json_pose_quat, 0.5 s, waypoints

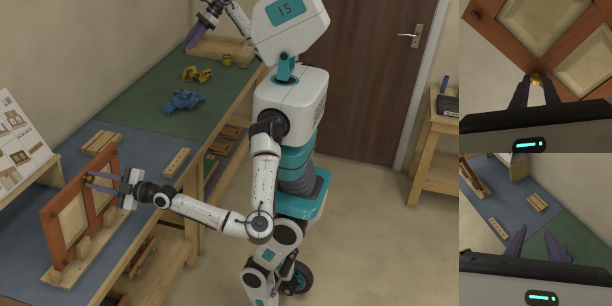R 596 -260 440, 47 48 -74, 72 -70 1, 44. L 523 548 282, 100 8 0, -5 61 -79, 29. Base. Camera -330 1467 1194, 32 -77 -56, -92 -40 2
{"right": {"position": [0.596, -0.260, 0.440], "rotation": [0.137, -0.859, -0.365, -0.331], "gripper": 0.044}, "left": {"position": [0.523, 0.548, 0.282], "rotation": [0.647, -0.335, 0.624, -0.283], "gripper": 0.029}, "base": [0.000, 0.000, 0.000]}

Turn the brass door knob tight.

{"left": {"gripper": 0.044}}
